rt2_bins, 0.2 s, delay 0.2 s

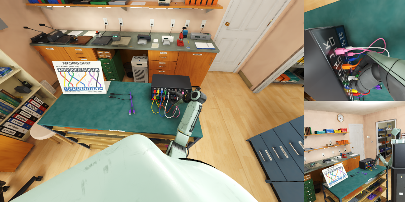R 481 466 992, -15 98 -12, -10 -14 -98, 4, tips 19 40 148, 21 74 150, 8 53 90, -13 48 80. Base. Head 59 52. Camera 69 65 1606, 32 53 -79, 86 -51 0

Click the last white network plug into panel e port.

0 128 128 128 128 128 128 254 128 130 128 128 128 128 128 128 128 128 128 128 128 128 128 128 128
